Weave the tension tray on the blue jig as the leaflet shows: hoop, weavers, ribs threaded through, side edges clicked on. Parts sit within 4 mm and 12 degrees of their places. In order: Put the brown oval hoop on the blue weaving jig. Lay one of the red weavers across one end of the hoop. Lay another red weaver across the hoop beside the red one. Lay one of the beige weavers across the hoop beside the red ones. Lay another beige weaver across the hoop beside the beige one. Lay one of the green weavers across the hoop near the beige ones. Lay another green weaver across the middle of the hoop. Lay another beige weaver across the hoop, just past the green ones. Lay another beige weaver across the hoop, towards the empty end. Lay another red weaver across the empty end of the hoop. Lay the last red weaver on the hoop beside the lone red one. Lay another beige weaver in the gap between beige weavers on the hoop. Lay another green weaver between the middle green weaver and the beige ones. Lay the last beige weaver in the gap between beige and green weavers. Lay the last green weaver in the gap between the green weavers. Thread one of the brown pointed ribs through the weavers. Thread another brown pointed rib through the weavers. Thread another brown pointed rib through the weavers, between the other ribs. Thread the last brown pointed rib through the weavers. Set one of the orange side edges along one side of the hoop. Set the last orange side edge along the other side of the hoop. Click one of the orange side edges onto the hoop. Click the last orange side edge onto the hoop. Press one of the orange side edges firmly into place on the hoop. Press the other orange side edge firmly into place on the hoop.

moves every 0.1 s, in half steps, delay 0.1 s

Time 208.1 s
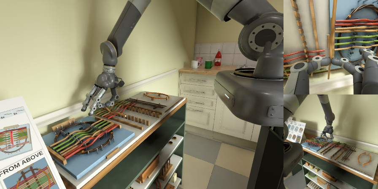C518 R451571425482598489446480418001t500488658i530596675m500511660r470595676e530434410

R439500435498408501500e461552514
R439502435498408501500
R441502434500408503500
R441502434500408503500
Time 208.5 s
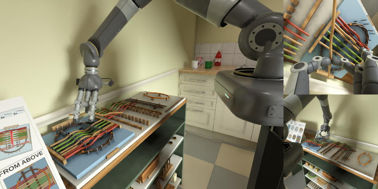C518 R438571411493597478512479403001t500488658i530595676m500511660r470595676e521445412

R442502436498412501500
R448508444498422501500
R460522455501438502500
R475530471501460502500
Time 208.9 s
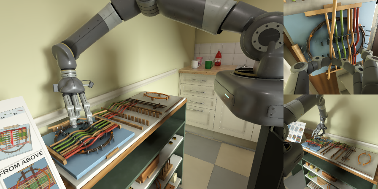C518 R426572397508597477570479432001t500488658i530595676m500511660r470595676e509460407

R488530487500482500500e485536493
R496522498e497522507
R501510502500502503500
hold
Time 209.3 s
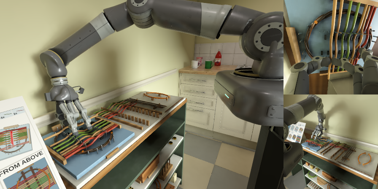C518 R422578393512597480582479446001t500488658i530595676m500511660r470595676e504469404

hold
hold
hold
R500512500498498501500
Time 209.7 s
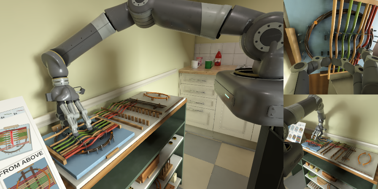C518 R422578393511597479581480446001t500488658i530595676m500511660r470595676e505469405

R501522502495496503500e500522520
R501522504494498502500
R502514506497500502500
R505508504
